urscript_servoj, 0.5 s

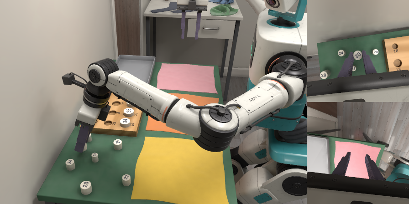R joints 122 53 -98 104 -63 99 -48, 414 -236 998, -1 9 -100, -98 -18 0, 50. L joints 87 61 -76 77 -103 83 25, 593 460 893, 34 6 -94, 17 -98 0, 29. Torso joints 255. Base. Camera 200 1015 1468, 25 -80 -55, -95 -30 0
servoj([2.1286, 0.9254, -1.7124, 1.8115, -1.1061, 1.7246, -0.8310]) # right
rq_move(155) # right
servoj([1.5269, 1.0656, -1.3199, 1.3457, -1.7911, 1.4560, 0.4386]) # left
rq_move(198) # left
set_torso([0.255])
set_base([0.000, 0.000, 0.0000])

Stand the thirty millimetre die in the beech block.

servoj([1.5721, 1.0178, -1.3044, 1.4073, -1.7994, 1.5367, 0.5380]) # left
rq_move(208) # left
set_base([0.000, 0.000, 0.0004])
